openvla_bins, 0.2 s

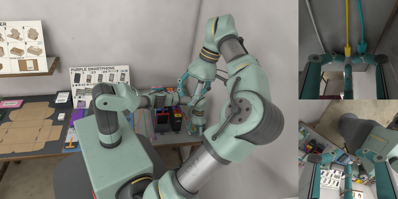R 142 -5 677, -25 79 55, -89 3 -45, 43, tips 0 -30 147, 26 15 146, -26 15 147. L 313 224 1273, 2 89 45, 79 -29 53, 18, tips 0 16 132, 15 -9 133, -15 -9 133. Base. Camera 1002, 2 -75 -66

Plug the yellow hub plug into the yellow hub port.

128 128 128 128 128 128 78 128 128 128 128 128 128 128 128 128 128 125 132 128 128 128 35 128 128 128 128 128 128 128 128 128 128 128 128
